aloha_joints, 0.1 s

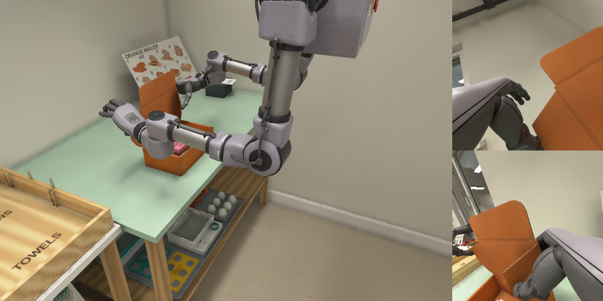R joints 12 4 85 66 -60 -11, 549 -89 914, -4 83 -56, 96 18 20, 41, tips 14 10 124, 22 67 126, 5 66 126, -12 66 122, -32 68 110. L joints -2 4 98 100 -14 -93, 581 164 952, 83 -25 -50, -49 10 -86, 75, tips 15 -2 124, 25 -91 125, 5 -92 125, -15 -92 122, -37 -90 109. Torso joints 624. Base. Camera -143 859 1430, 38 -76 -53, -90 -44 -1
[-0.043, 0.061, 1.708, 1.752, -0.250, -1.622, 0.78, 0.015, -0.002, 0.124, 0.025, -0.091, 0.125, 0.005, -0.092, 0.125, -0.015, -0.092, 0.122, -0.037, -0.090, 0.109, 0.215, 0.063, 1.484, 1.159, -1.049, -0.189, 0.43, 0.014, 0.010, 0.124, 0.022, 0.067, 0.126, 0.005, 0.066, 0.126, -0.012, 0.066, 0.122, -0.032, 0.068, 0.110, 0.624, 0.000, 0.000, 0.000]

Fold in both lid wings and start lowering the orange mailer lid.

[-0.044, 0.060, 1.709, 1.752, -0.248, -1.621, 0.78, 0.017, -0.002, 0.124, 0.025, -0.092, 0.125, 0.005, -0.092, 0.125, -0.015, -0.092, 0.122, -0.038, -0.091, 0.108, 0.216, 0.055, 1.483, 1.151, -1.046, -0.196, 0.40, 0.015, 0.011, 0.124, 0.022, 0.069, 0.125, 0.005, 0.060, 0.126, -0.011, 0.060, 0.122, -0.031, 0.063, 0.110, 0.624, 0.000, 0.000, 0.000]
